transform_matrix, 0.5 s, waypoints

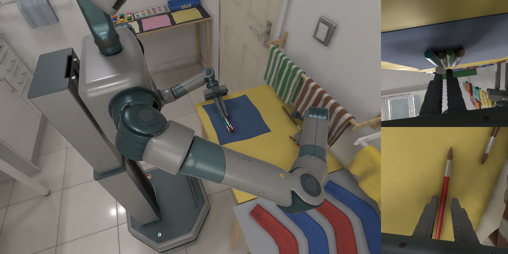R 720 -212 783, 22 3 -98, 97 13 22, 26. L 457 112 794, -1 -93 -36, 100 -2 1, 9. Base. Camera 132 -585 1641, 12 63 -77, 95 -30 -9
right matrix: -0.130 0.967 0.218 0.720 0.992 0.126 0.031 -0.212 0.002 0.220 -0.975 0.783; gripper: 0.026
left matrix: 0.010 1.000 -0.012 0.457 0.363 -0.015 -0.932 0.112 -0.932 0.005 -0.363 0.794; gripper: 0.009
base: 0.000 0.000 0.000

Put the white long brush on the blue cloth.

right matrix: -0.130 0.967 0.218 0.720 0.992 0.126 0.031 -0.211 0.002 0.221 -0.975 0.783
left matrix: 0.010 1.000 -0.012 0.457 0.362 -0.015 -0.932 0.112 -0.932 0.005 -0.363 0.794; gripper: 0.008
